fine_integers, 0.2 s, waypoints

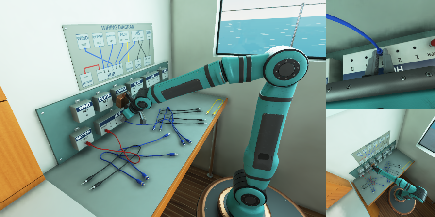R 731 106 67, 71 0 -70, 0 100 0, 11. Camera 107 696 531, 47 -76 -44, -86 -51 -4
73116,10555,6667,-23,23488,6,1129

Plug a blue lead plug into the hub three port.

72964,10489,6776,77,23585,-42,2429
